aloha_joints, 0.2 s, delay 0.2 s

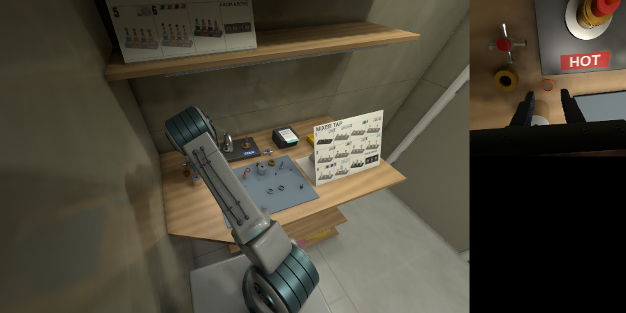R joints -25 56 -21 83 24 46 -5, 642 121 51, -1 0 -100, 0 -100 0, 40. Torso joints 609. Base. Head -17 46. Camera 1 127 772, 67 -20 -72, -29 -96 0
[-0.433, 0.971, -0.363, 1.453, 0.427, 0.802, -0.088, 0.36, 0.609, 0.000, 0.000, 0.000, -0.293, 0.802]

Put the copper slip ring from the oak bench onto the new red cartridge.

[-0.423, 1.012, -0.347, 1.444, 0.435, 0.769, -0.092, 0.36, 0.609, 0.000, 0.000, 0.000, -0.293, 0.802]
